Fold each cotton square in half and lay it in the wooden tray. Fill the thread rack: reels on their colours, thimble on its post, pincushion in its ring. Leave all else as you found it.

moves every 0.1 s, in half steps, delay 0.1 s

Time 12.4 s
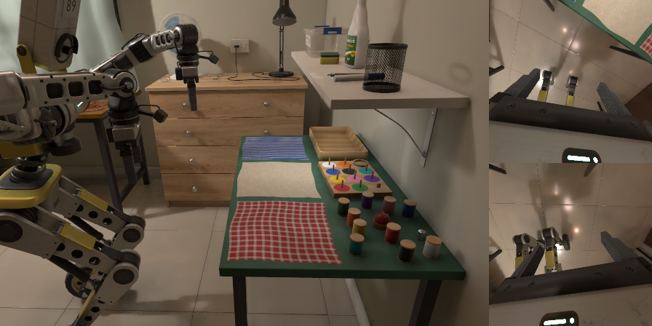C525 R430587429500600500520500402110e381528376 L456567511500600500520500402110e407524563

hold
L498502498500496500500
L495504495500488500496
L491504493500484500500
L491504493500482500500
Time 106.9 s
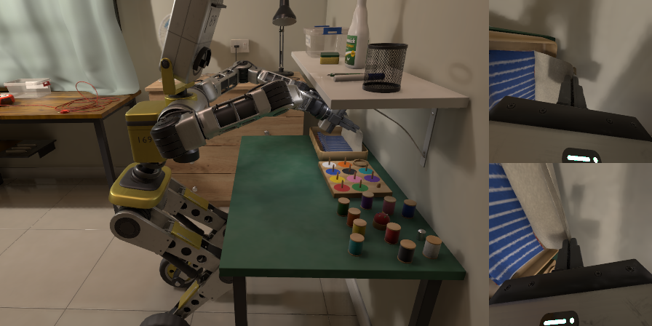C525 R600598525585552495552415497002e521552465 L602598572585552495552415497002e497555615

R471516502501500520500 L471516502501500520500e494482499
R474518500501500518500 L472518500501500518500e494484499
R473520502501500518500 L474520500501500516500
R473522502501500518500 L473522502501500516500
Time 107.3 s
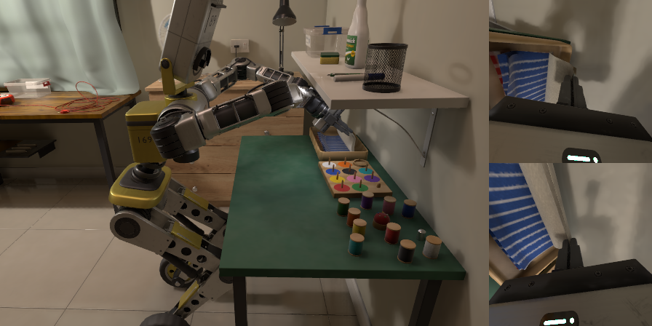C525 R594601525577563496563423496002e521552464 L596601573577564495564423497002e495552615

R473524502500500516500 L475524502501500516500
R476526500500500514500 L476524500500500516500
R478526501500500514500e500502500 L478526501500500514500
R480526501502500514500 L479526503502500514500
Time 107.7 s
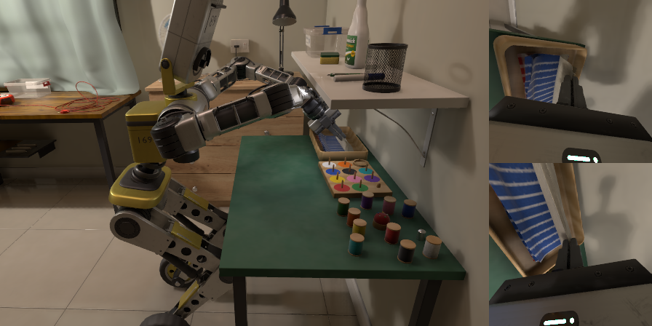C525 R588607525568573496573432496002e522553463 L590607573568573496573432496002e495552615

R481526503502500512500 L479528503502500514500
R482526501500500512500 L482526501500500512500
R484524500500500512500 L484524501500500512500
R486522500500500512500 L486522500500500510500
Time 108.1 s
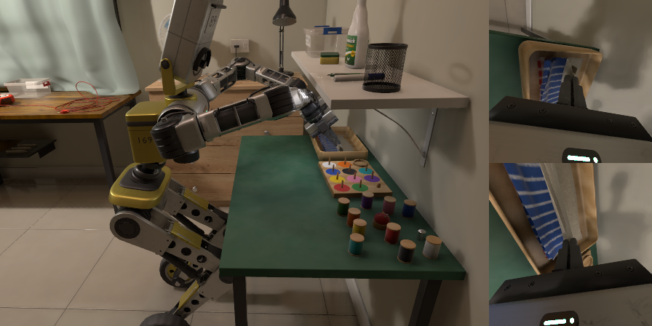C525 R584613526561579497579439496002e522555463 L586613573560580496579439495002e495553615

R488520500500500510500 L488520500500500510500
R488518500501500508500 L490518500501500508500
R492514501501500506500 L492514501501500506500
R496510499 L494510499501500504500e502512502
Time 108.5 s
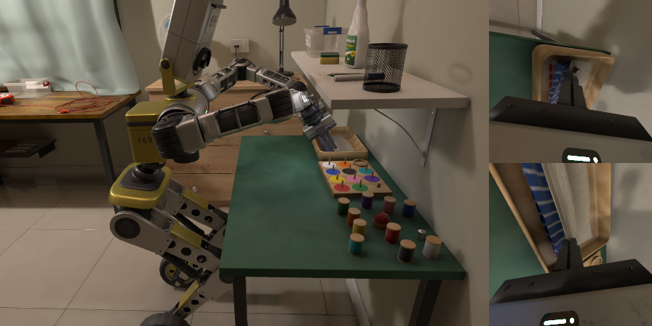C525 R582616526556583497583444496002e523557462 L584616573556583496583444495002e496554615

R498504500500500502500
hold
hold
hold
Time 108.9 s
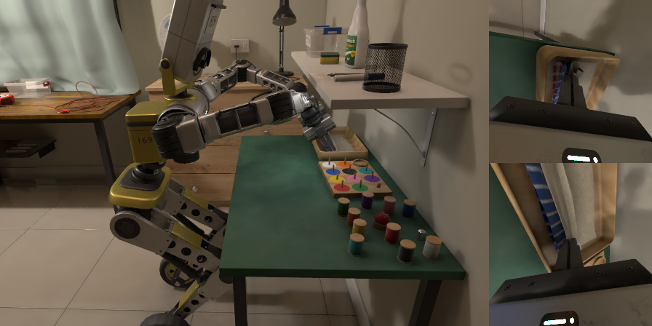C525 R581617526555584497583445496002e523558462 L584617573555584497583445495002e496555615

R498500502 L500498502
R496498501500502500500 L498498502
R494494501 L496496501498498500500
R494492501500500498500 L494492501
R492492501501500496500 L492490501500500498500
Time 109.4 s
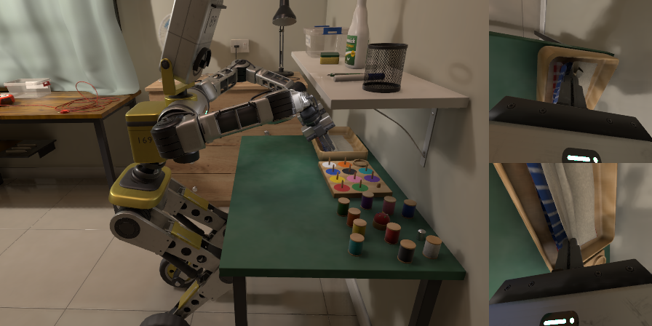C525 R580616526555583497583445495002e523557462 L583616574555583497583445496002e495555616

R492492499 L492492499501500496500
R492494499498500498500 L492494501
R492496501 L492496501500500498500
R490498500 L490498500
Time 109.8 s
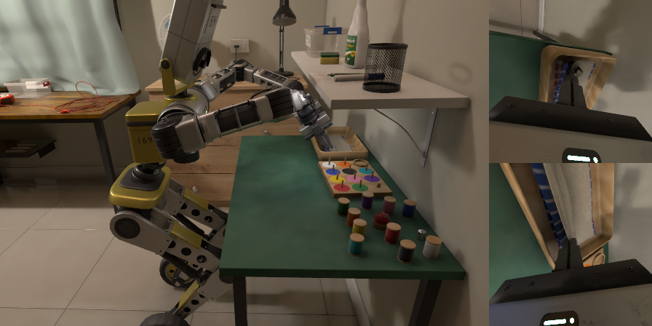C525 R578615526557582496582443495002e522555462 L581615574557582497582443496002e493555617

R490498500 L490500500
R492500501 L492500501
R496500501
hold
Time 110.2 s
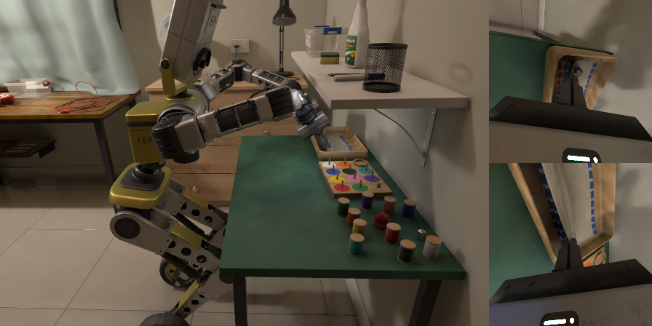C525 R577615526557582496582443495002e522555461 L579615574557582497582443496002e492555618

hold
R500500500500500498510 L500500500500500500510
R500498498 L500498500
R502498498 L502496500
R504496501502500500504 L504496499500500500504
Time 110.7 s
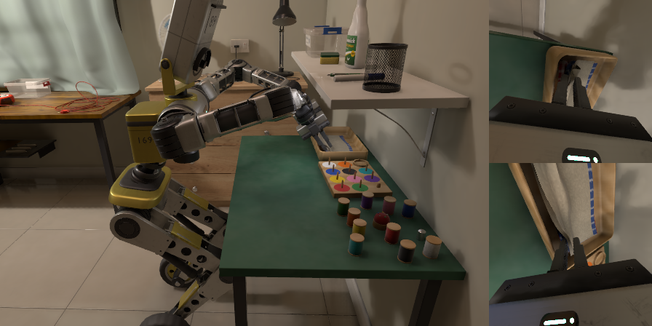C525 R577615526558582496581442495012e522555461 L579615574557582497582443496012e492555618

R504498501 L504498499
R504498499 L502498500
R498494500498498498500 L498494500500500498500
R494488501499500496500 L494488499499500496500
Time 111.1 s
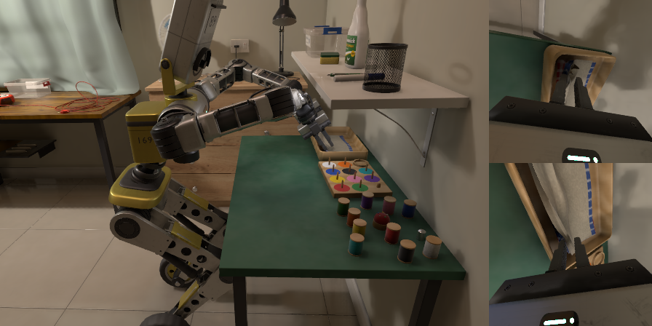C525 R577614526558581497581442495016e522554461 L580614574557582497582442496016e492555618

R488482500499500494500e494478499 L490482500499500492500
R484476501500500490500 L486476502500500490500
R478472501500500488500 L478472501500500488500
R476472500500500488500 L476472500500500488500
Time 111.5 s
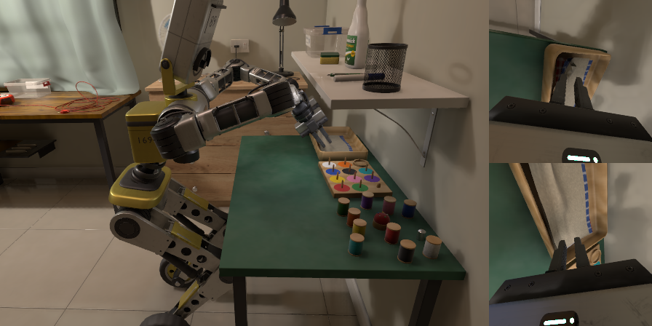C525 R574610526563578497578437496016e521549460 L577609574562578496578438496016e487555621

R480476501500500490500 L480476501500500490500
R486484500499500492500 L484484501499500492500
R492492499 L490492500
hold
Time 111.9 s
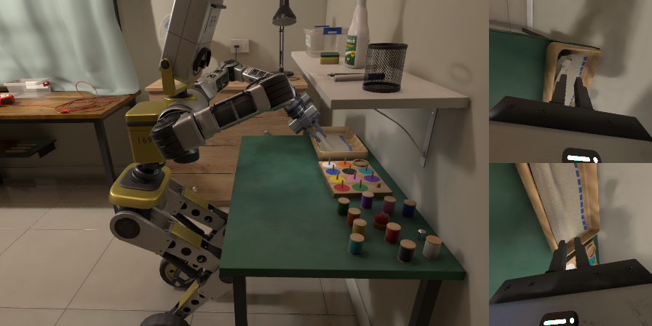C525 R570605526568573497573432496016e520546460 L573605574568573496573432496016e482557624

R500500500
hold
R498500500500500500503 L500500500500502500503
R494498497 L496498501
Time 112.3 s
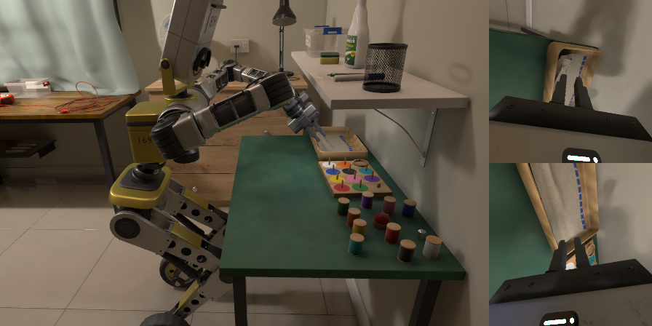C525 R570605526568573496573432496019e520546460 L573605574568573496573432496019e482557624

R487496492502502502504 L488496502502500502503
R474494484505502505500 L473494502501500506500
R463492476509504505504 L463490502501500508505
R455490467511504508500 L453488503500500510500
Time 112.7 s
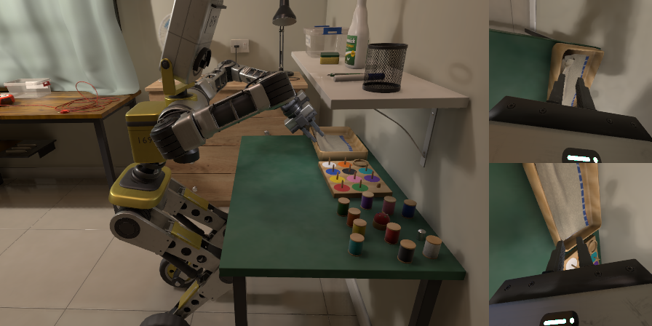C525 R563603522566575499575434491027e520544455 L566603575565576496576435495027e479557626

R452490458511504508503e497480443 L449486502500500512504
R457494449513502508500e495484430 L453488503500500512500
R465496442515500508500e493492418 L459492502500500510500
R476500432517500507500e489502401 L469494501501500508500
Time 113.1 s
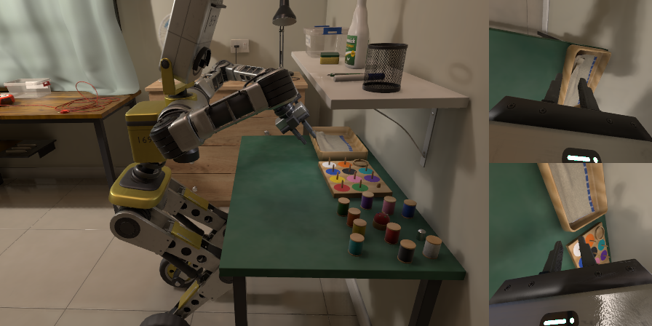C525 R555602510561579507578440484030e519541439 L556601575558581496581442495031e473558628

R486502423519498507503e483512388 L478494501501500508505
R493506418519496507500e474522381 L482498501501500508500
R495506416519496507500e462528381 L482498501501500506503
R495504416519496509500e451532385 L484498501501500506500
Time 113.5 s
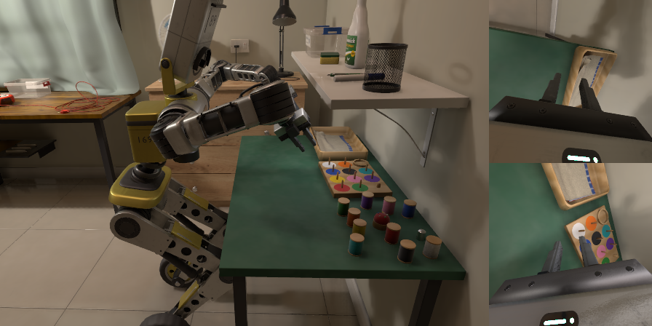C525 R553603495558579518581446478033e513545414 L552600575554584497584446495039e472558628

R495504416519496511500e440534391 L484498500501500506500
R495504416517496511500e433536400 L484498500501500506500
R495504416516496513504e427538412 L484498501499500506505
R495504416516496513500e423538423 L484498501499500508500
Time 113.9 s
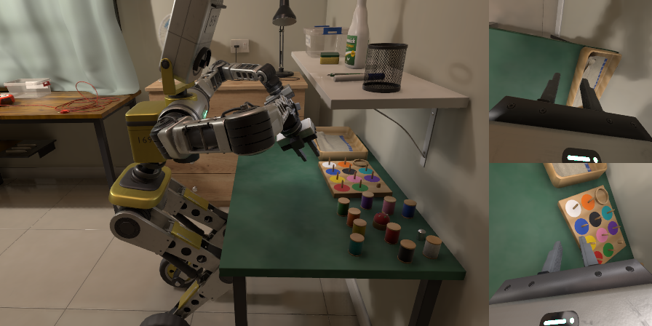C525 R551603476550581531586456474037e498553392 L549599576550586497586449495044e471558629

R495506416516498515500e421536433 L482498501501500508500
R493506416514498514500 L482498501501500506500
R493504418512496514500 L484498501501500506505
R494504420512496516500 L484498501501500506500
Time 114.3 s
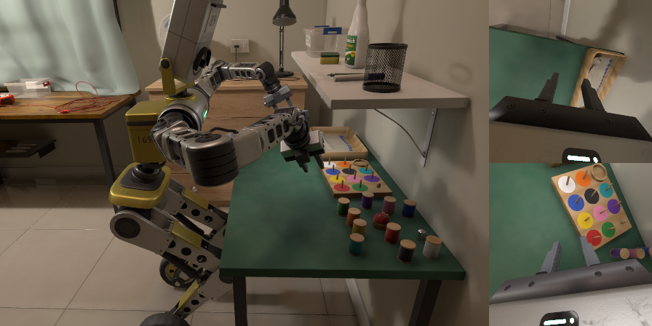C525 R550604458541581542591469471037e481561379 L545599576546589497589454494049e470558629

R498506423510496516503 L486498500501500506500
R503504430508496513500 L488498500
R510506437508496513500 L492498501500500502500
R519506446506496511500
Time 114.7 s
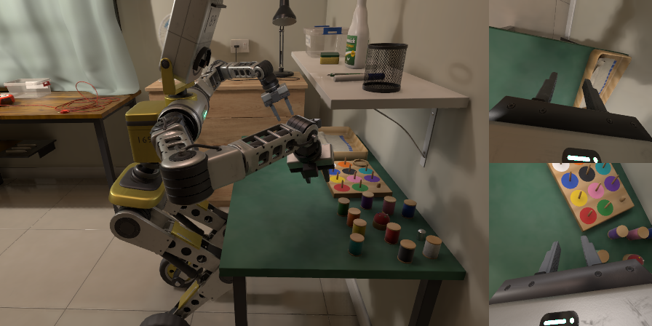C525 R550605442531582549594481472040e473566376 L542599576543590497590457494049e469558629

R525506453505498509500 L498500500500500502500
R527506458503498509500
R529508460503496509500
R529508460503496509500
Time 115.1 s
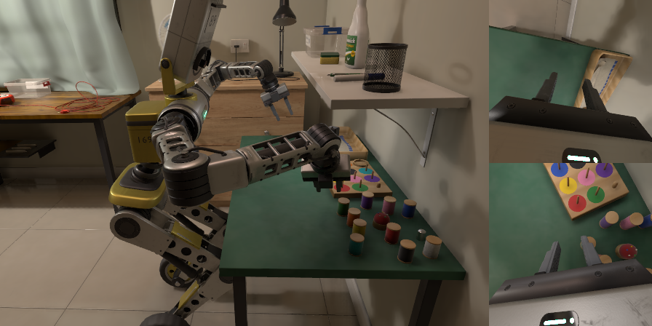C525 R556607432524582553596489474040e476566377 L542598576542591497590458494049e469558629

R529506460503498509500e523492510
R529506460503498509500
R529506460503498509500
R526508464501498508500
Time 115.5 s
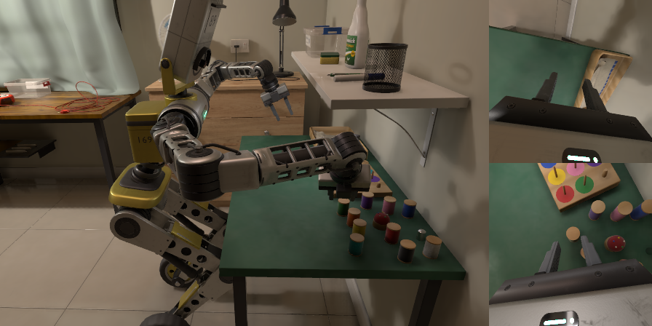C525 R562608423517582555597496476040e482565379 L542599576542591497590458494049e469558629

R523506471501498506500
R515504480501498504500
R510502485
hold
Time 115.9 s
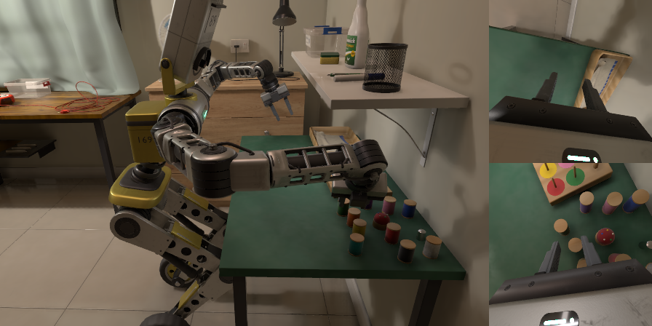C525 R565609418513582556597500477040e486565381 L542599576542591497590458494049e469558629

hold
hold
hold
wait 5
Re502508500
